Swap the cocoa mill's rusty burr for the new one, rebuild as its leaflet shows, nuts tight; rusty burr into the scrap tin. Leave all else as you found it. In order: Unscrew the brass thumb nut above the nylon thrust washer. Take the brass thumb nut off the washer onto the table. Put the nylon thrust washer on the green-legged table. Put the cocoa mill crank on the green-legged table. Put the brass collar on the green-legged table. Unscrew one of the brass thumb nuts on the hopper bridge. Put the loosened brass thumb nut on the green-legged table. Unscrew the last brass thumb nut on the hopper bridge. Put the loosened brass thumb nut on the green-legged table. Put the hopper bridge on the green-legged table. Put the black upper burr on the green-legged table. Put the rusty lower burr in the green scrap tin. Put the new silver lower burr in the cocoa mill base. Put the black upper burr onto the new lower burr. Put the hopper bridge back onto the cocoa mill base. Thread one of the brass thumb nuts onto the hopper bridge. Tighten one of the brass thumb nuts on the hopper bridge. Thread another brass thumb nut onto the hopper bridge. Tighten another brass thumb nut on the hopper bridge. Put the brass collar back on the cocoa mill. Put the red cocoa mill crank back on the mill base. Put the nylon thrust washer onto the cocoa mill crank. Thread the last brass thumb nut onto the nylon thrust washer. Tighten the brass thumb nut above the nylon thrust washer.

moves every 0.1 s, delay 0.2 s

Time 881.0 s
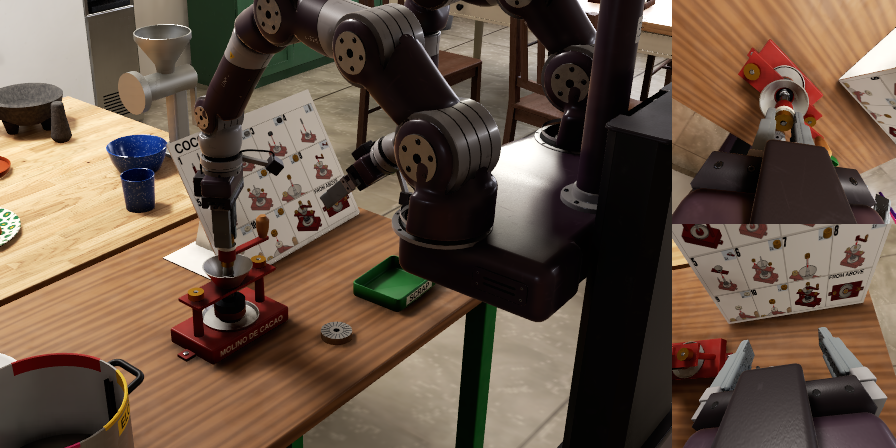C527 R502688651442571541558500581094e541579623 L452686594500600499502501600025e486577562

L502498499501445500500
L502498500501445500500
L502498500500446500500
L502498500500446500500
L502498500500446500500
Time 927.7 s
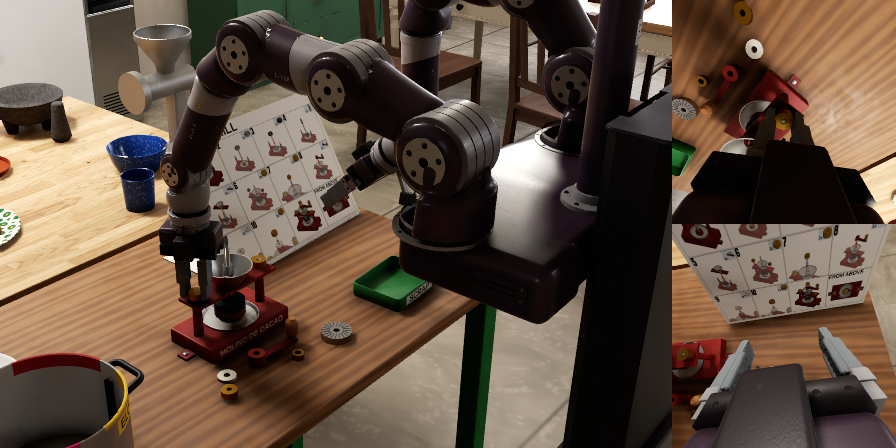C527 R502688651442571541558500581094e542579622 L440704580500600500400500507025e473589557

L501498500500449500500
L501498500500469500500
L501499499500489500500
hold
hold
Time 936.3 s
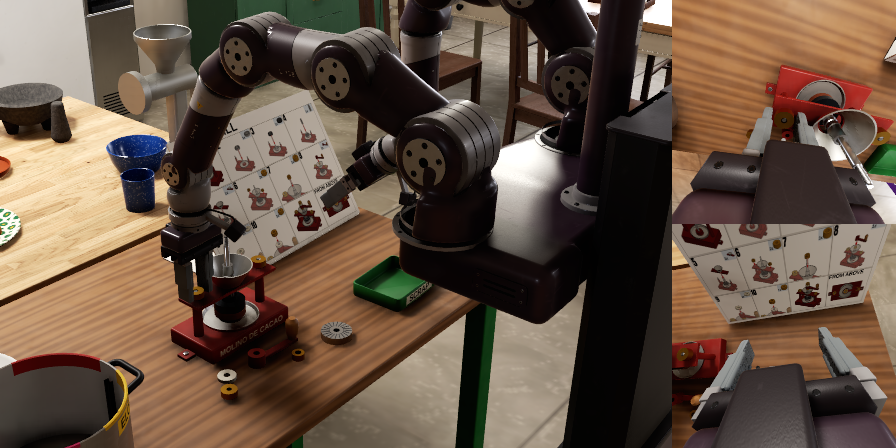C527 R502688651442571541558500581094e542579622 L440704580500600500569500572033e474589556

L501499500500558500500
L501499499500558500500
L501499499500558500500
L501499500501558501500
L501499500501558501500
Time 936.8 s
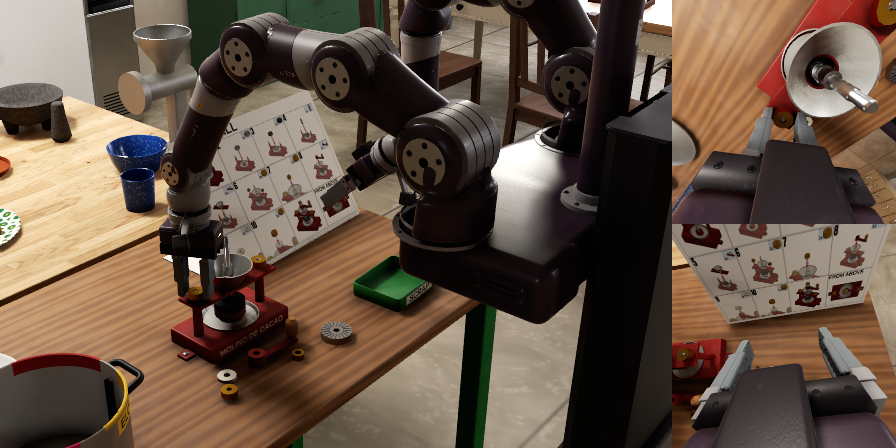C527 R502688651442571541558500581094e542579622 L440704580500600500595500469033e474590556

L501499499500558500500
L500499499500554500500
L500499499500533500500
L501499499500507500482
L501499500500477501500
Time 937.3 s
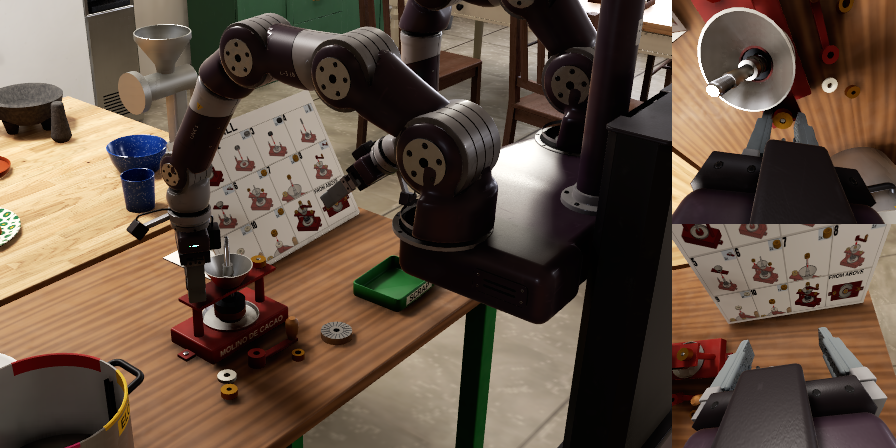C527 R502688651442571541558500581094e542579622 L440704580500600500516500401033e474590556

L502499499500453500500
L502499499500443500500
L502499499500441500500
L502499499500441500500
L502499499500441500500
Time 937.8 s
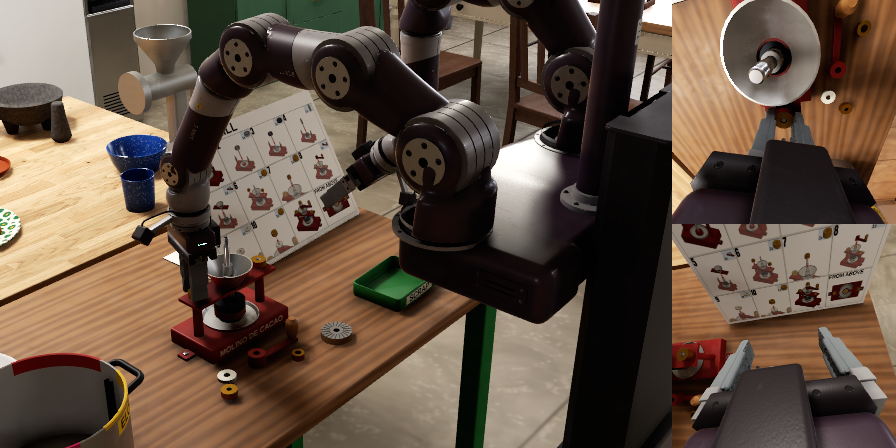C527 R502688651442571541558500581094e542579622 L440704580500600500561500421025e474590556

L501499499500442500500
L501499499500442500500
L501499499500442500500
L501499499500442500500
L501499499500442500500
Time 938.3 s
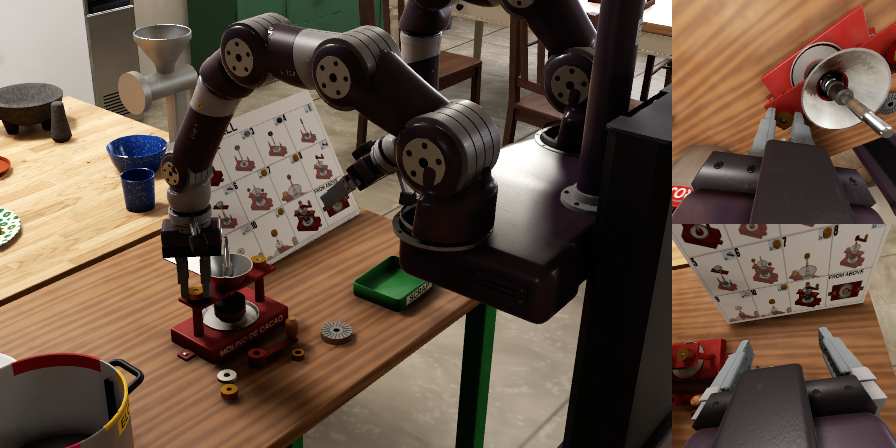C527 R502688651442571541558500581094e542579622 L440704580500600500598500522025e474590556

L501499499500442500500
L501499499500442500500
L501499499500442500500
L501499498500442500500
L501499498500442500500
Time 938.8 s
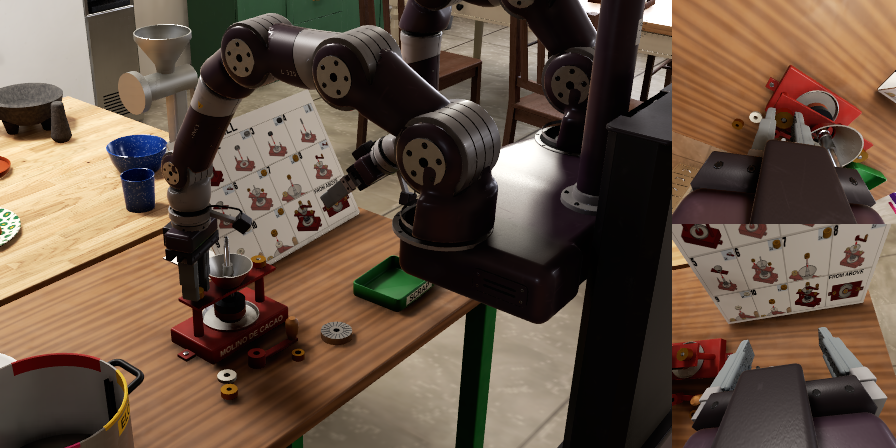C527 R502688651442571541558500581094e542579622 L440704580500600500523500597025e474590556

L501499498500442500500
L501499498500442500500
L501499498500442500500
L501499498500442500500
L501499498500442500500
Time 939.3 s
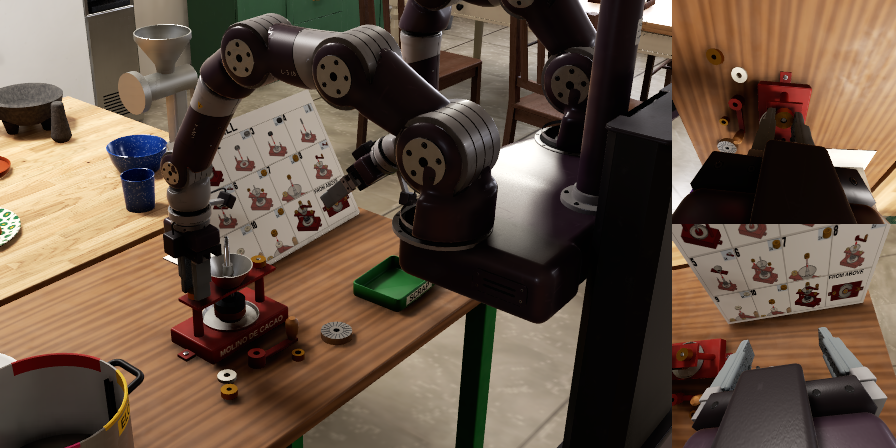C527 R502688651442571541558500581094e542579622 L440704580500600500423500563025e475590556

L501499498500442500500
L501499498500442500500
L501499498500446500500
L502499498500466500500
hold
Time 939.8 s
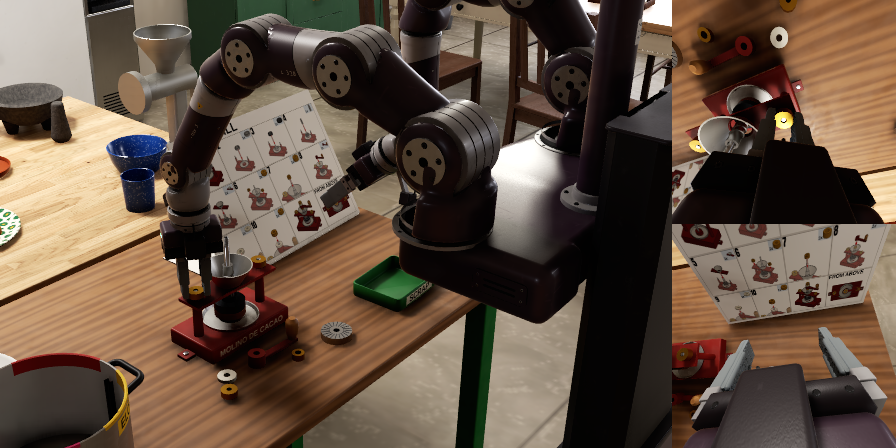C527 R502688651442571541558500581094e542579622 L440704580500600500409500458025e474590556

L502499498500498500500
hold
hold
L501499499500500500500
hold
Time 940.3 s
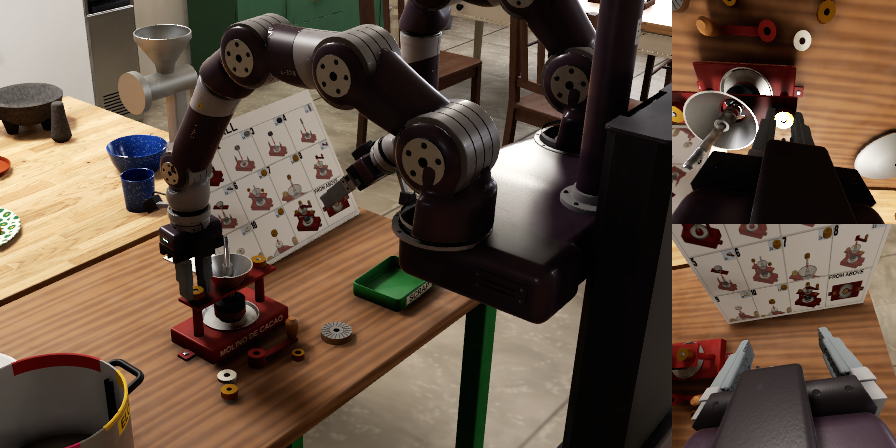C527 R502688651442571541558500581094e542579622 L440703580500600500426500432025e475590556

hold
hold
L502499498500526500510
L502499498500551500508
L502499498500558500500
L502499498500559500500
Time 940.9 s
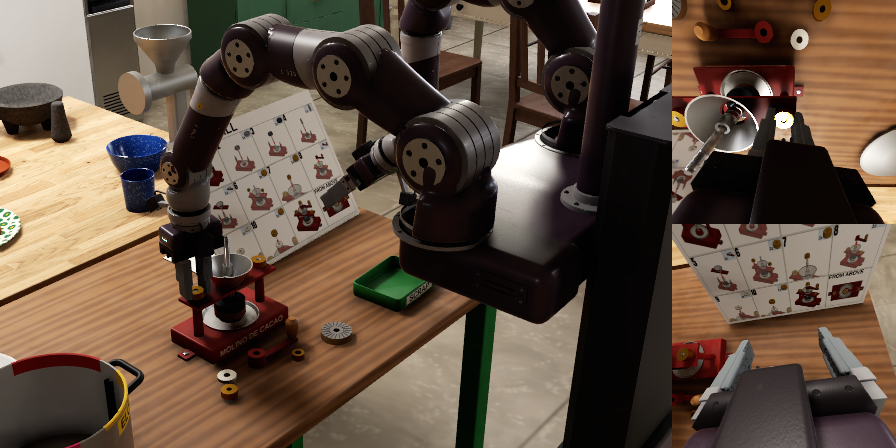C527 R502688651442571541558500581094e542579622 L440703580500600500417500445025e475590556

L501498497499559500500
L501498497499559500500
L501499499500558500500
L501500500500558500500
L501499500500558500500
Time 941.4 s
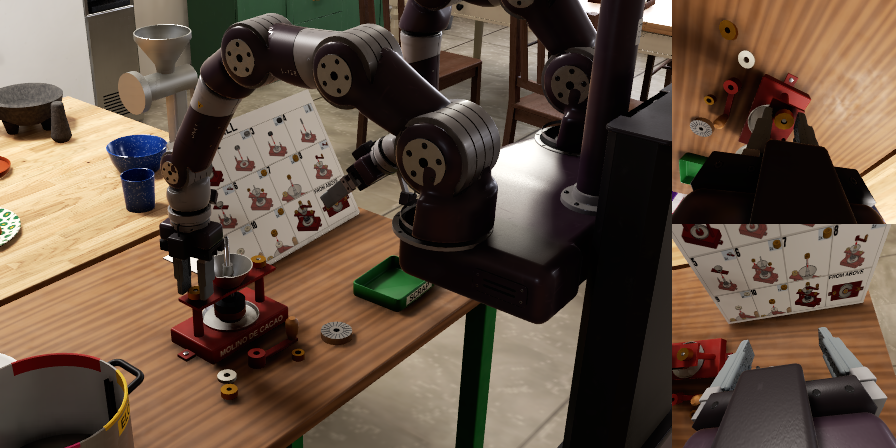C527 R502688651442571541558500581094e542579622 L440703579500600499414500551033e475590556

L501499500500558500500
L501499500500558500500
L501499499500558500500
L500499499500558500500
L500499500500558500500
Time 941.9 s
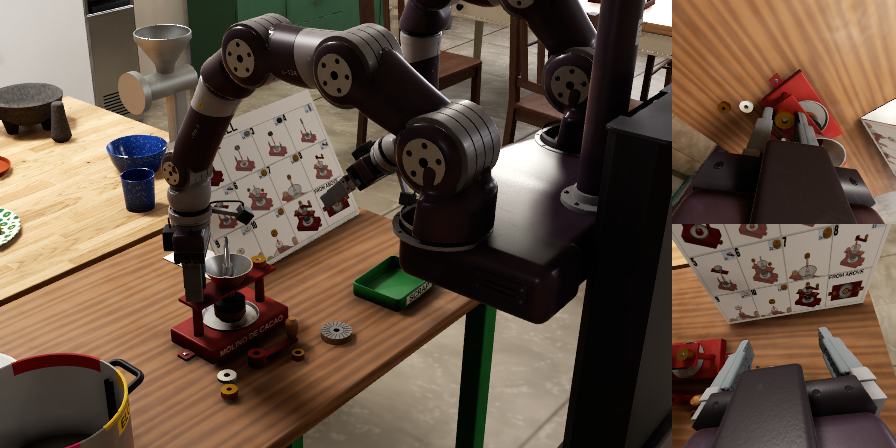C527 R502688651442571541558500581094e542579622 L440704580500600500508500600033e475590556

L501499500500559500500
L501499499500558500500
L501498499500557500500
L501498500500558501500
L501499500500558501500
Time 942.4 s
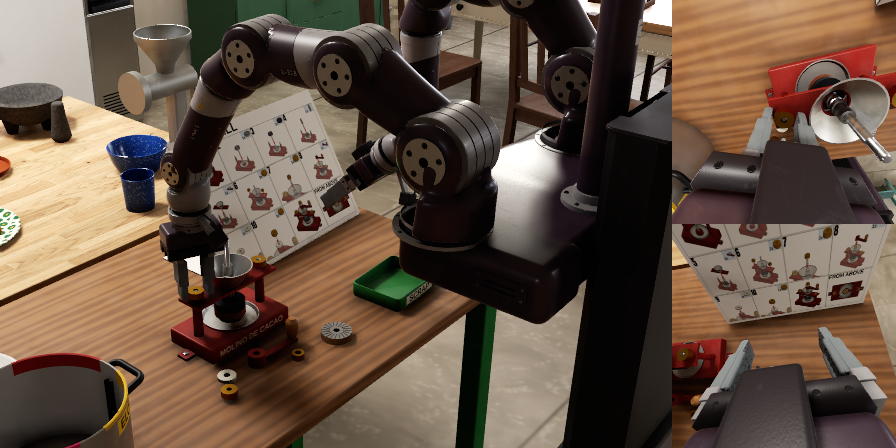C527 R502688651442571541558500581094e542579622 L440704580500600500593500536033e475590555

L501499499500558500500
L501499499500558500500
L501499500500558500500
L501499500500558500500
L501499499500554500500
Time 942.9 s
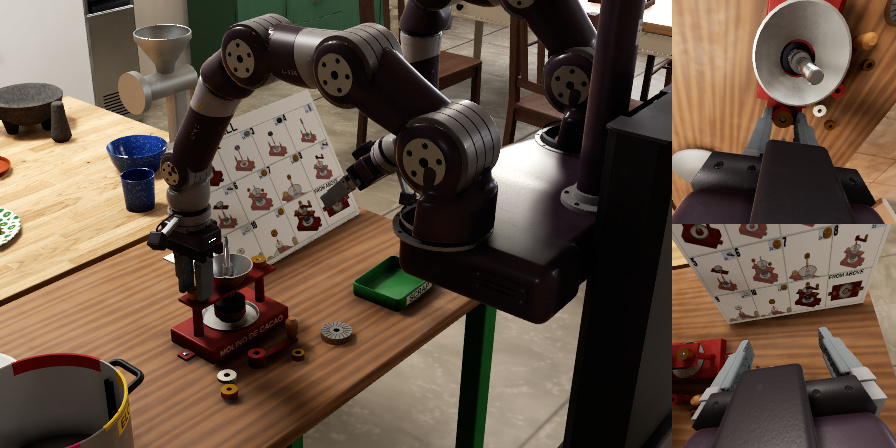C527 R502688651442571541558500581094e542579622 L440703580500600500573500431033e475590555

L501499499500534501500
L501499499500507501482
L501499499500476500500
L501499500501453500500
L501499498500443500500
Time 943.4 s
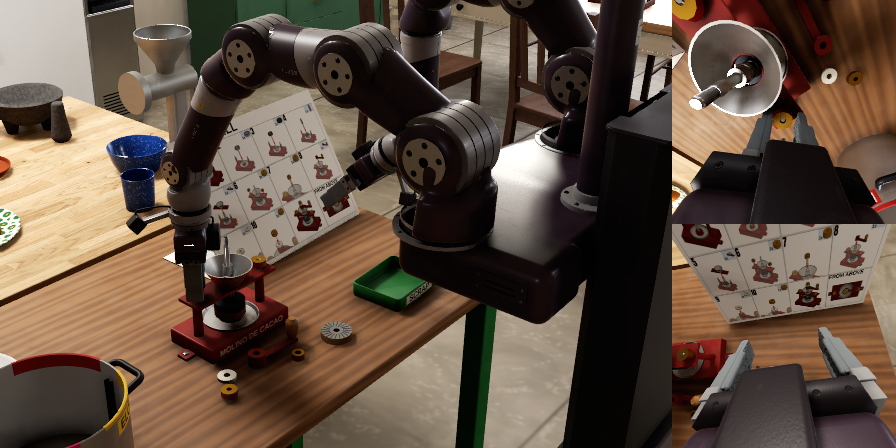C527 R502688651442571541558500581094e542579622 L440703580500600500509500400031e475590555

L501499498500441500500
L502499499500442500500
L502499499500442500500
L501499499500442500500
L501499499500442500500
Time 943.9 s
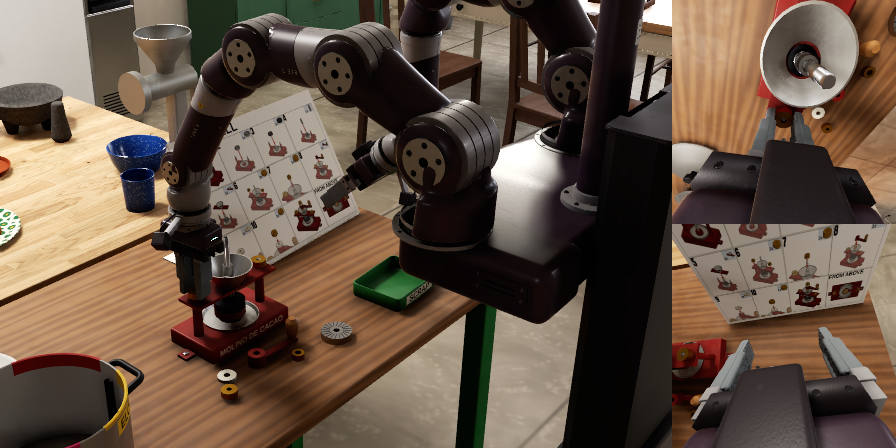C527 R502688651442571541558500581094e542579622 L440703580500600500590500456025e475590555

L501499499500442500500
L501499499501442500500
L501499499501442500500
L501499499500442500500
L501499499500442500500
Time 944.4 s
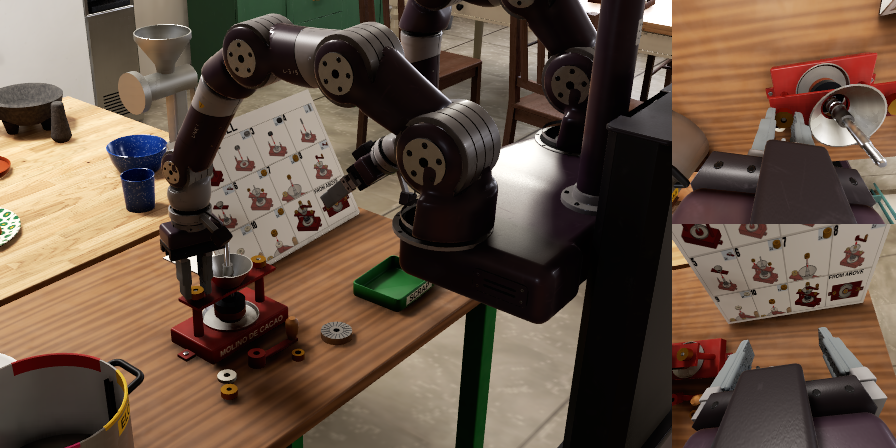C527 R502688651442571541558500581094e542579622 L440703580499600500579501561025e475590555

L501499498501441500500
L501499498500442500500
L501499498500442500500
L501499498501442500500
L501499498500442500500
